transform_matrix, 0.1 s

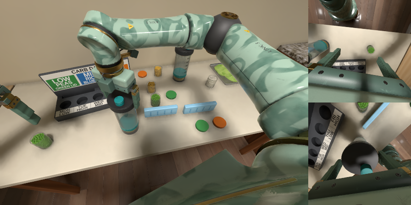R 430 -56 199, 0 -1 -100, -77 -64 0, 110. L 428 218 260, 0 0 -100, 37 93 0, 110. Base. Head -26 51. Camera 127 -33 529, 56 -28 -78, -44 -90 0
right matrix: 0.643 -0.766 0.003 0.430 -0.766 -0.643 -0.006 -0.056 0.006 0.002 -1.000 0.199; gripper: 0.110
left matrix: -0.929 0.369 -0.001 0.428 0.369 0.929 0.001 0.218 0.002 0.001 -1.000 0.260; gripper: 0.110
base: 0.000 0.000 0.000
head: -0.454 0.891

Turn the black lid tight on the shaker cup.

right matrix: 0.643 -0.766 0.002 0.430 -0.766 -0.643 -0.006 -0.057 0.006 0.002 -1.000 0.207
left matrix: -0.929 0.369 -0.002 0.428 0.369 0.929 0.002 0.218 0.002 0.001 -1.000 0.259
